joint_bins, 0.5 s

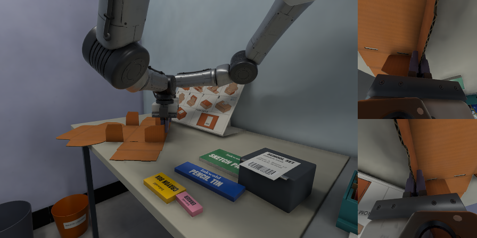R joints 36 16 -43 61 34 -83 -107, 570 -190 55, 1 -1 -100, 72 70 0, 3. L joints 40 -3 -71 63 37 -82 14, 462 -78 53, 0 0 -100, -72 -69 0, 3. Torso joints 497. Base. Camera -85 368 260, 70 -67 -23, -69 -72 1

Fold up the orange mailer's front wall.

154 110 128 70 131 146 107 0 142 113 134 85 134 142 105 0 128 128 128 128
